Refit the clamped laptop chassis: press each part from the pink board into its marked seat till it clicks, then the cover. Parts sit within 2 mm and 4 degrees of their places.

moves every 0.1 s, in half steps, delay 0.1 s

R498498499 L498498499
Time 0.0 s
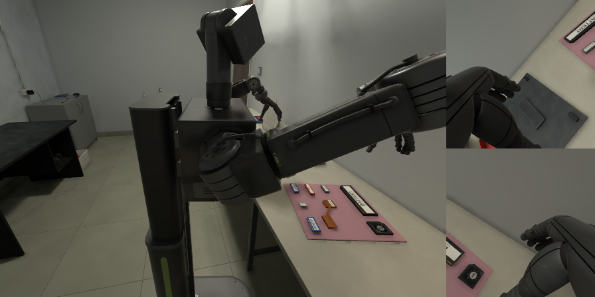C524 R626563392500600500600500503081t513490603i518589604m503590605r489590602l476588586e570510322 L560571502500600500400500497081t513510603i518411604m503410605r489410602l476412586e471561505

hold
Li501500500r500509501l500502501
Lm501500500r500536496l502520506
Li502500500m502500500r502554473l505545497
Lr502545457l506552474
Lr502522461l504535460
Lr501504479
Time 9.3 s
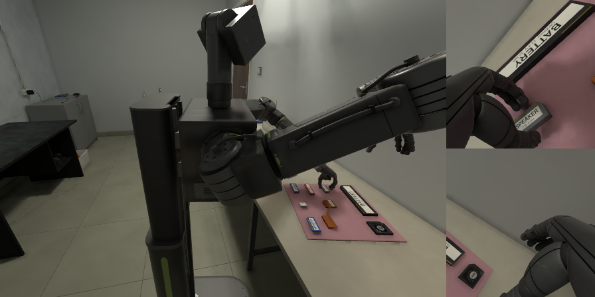C524 R626563392500600500600500503081t513490603i518589604m503590605r489590602l476588586e570510322 L622636448500600500400500503034t513484604i520437606m505437605r492466556l482467550e549556494

L500510498
L500510498
L498510499
L498510499
L498498499
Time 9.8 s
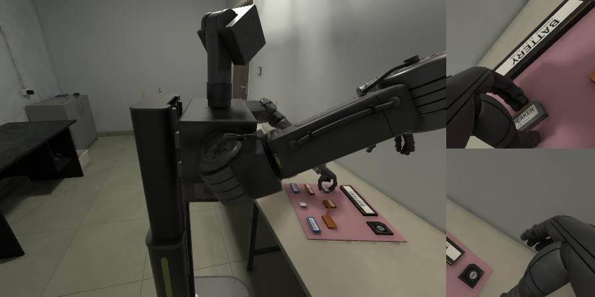C524 R626563392500600500600500503081t513490603i518589604m503590605r489590602l476588586e570510322 L622638448500600500400500502034t513484604i520437606m505437605r492466556l482467550e549557493

Lt500501500
hold
hold
hold
hold
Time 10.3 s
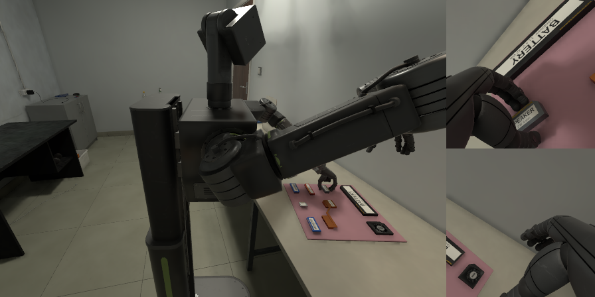C524 R626563392500600500600500503081t513490603i518589604m503590605r489590602l476588586e570510322 L622638448500600500400500502035t513485604i520437606m505437605r492466556l482467550e549557493

hold
L498498499t500498500i500503500m500503500
Lt500495500i500506500m500505500
Lm500505500
Lt500496500i500506500m500505500
Lt500496500i500506500m500505500
Lt500496500i500506500m500505500
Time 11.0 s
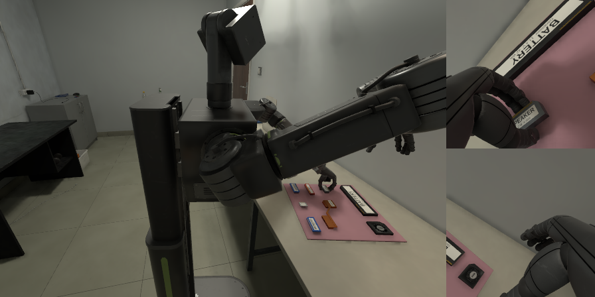C524 R626563392500600500600500503081t513490603i518589604m503590605r489590602l476588586e570510322 L622638448500600500400500502025t513480604i520443606m505442605r492466556l482467550e549557493

Lt500496500i500507499m500505500
Li500504499m500502499
Lt501489497i499506498m500504498r500500498l501500498
Lt502481494i498508497m500507496
L498496499t502479493i498509496m500508496r500500497
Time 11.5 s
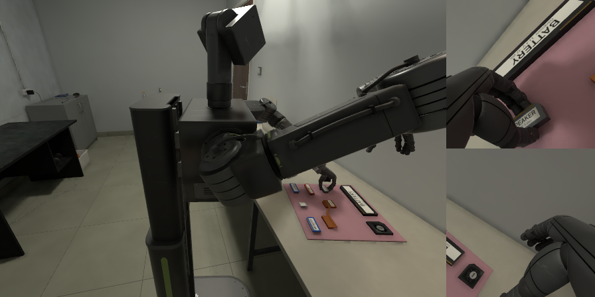C524 R626563392500600500600500503081t513490603i518589604m503590605r489590602l476588586e570510322 L622638448500600500400500502020t513479605i520447606m505446605r492466555l482467550e549557493

L498486499i498511496m499509496l501500498
L498472499r500500498
L498454499i499512497r500500498l500500498
L497438497r500500498l500500498
L498432499
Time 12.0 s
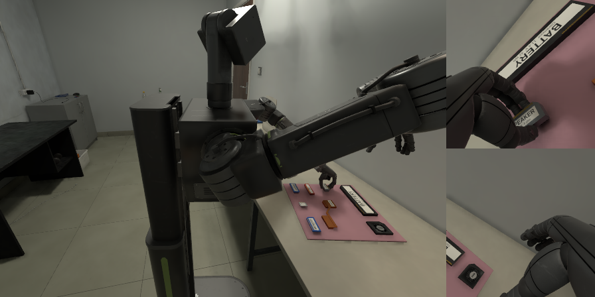C524 R626563392500600500600500503081t513490603i518589604m503590605r489590602l476588586e570510322 L622634448500600500400500502019t513478604i520446606m505446605r492466552l483467547e548555495

L499434496r500500498l500500498
L500454498
hold
L498490499m500509497r500499498l500499499
hold
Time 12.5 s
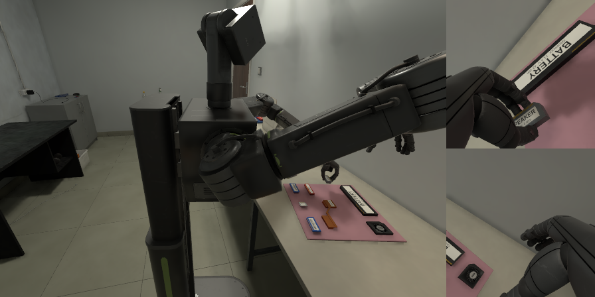C524 R626563392500600500600500503081t513490603i518589604m503590605r489590602l476588586e570510322 L622624448500600500400500502019t513478604i520447606m505446605r492467549l482467545e546551496

hold
hold
B499502501
Lr499499499l500499499 B498508506
B496517513
